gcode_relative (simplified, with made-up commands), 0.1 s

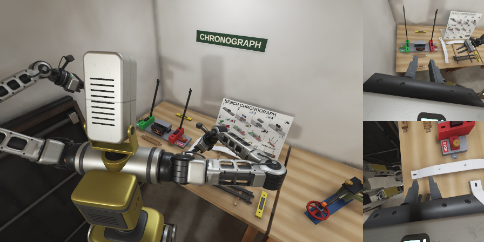R 346 -247 155, 19 53 -82, 93 -36 -1, 27. L 343 230 493, 59 -49 -64, -65 -76 -2, 28. Base. Camera -350 -282 886, 78 12 -61, 14 -99 -1

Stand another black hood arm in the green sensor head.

T1 G91 G1 X-12.2 Y-21.0 Z-14.1 A-1.6 B0.2 C-0.3 S27.2
